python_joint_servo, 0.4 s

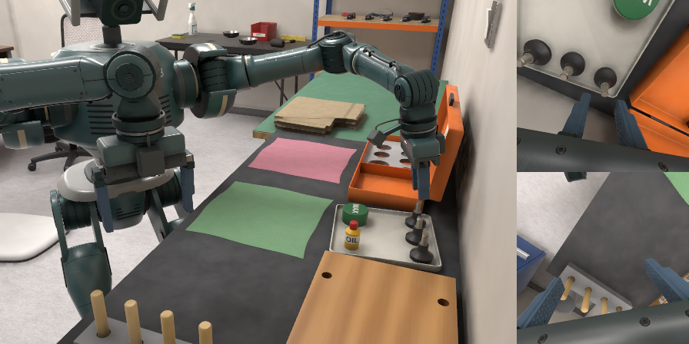R joints 109 24 -92 87 -73 96 -116, 474 -78 161, 0 0 -100, 0 100 0, 110. L joints 118 59 -121 79 94 -83 73, 526 460 90, 11 17 -98, -83 55 0, 34. Torso joints 262. Base. Camera 1051 -230 494, -78 46 -42, 50 86 1
right.servo_j([1.900, 0.418, -1.607, 1.521, -1.274, 1.682, -2.027])
right.gripper.move(0.110)
left.servo_j([2.054, 1.029, -2.111, 1.372, 1.640, -1.449, 1.268])
left.gripper.move(0.034)
torso.move(0.262)
base.move(0.000, 0.000, 0.000)

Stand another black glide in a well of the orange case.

left.servo_j([2.008, 1.042, -2.114, 1.390, 1.620, -1.400, 1.286])
left.gripper.move(0.024)
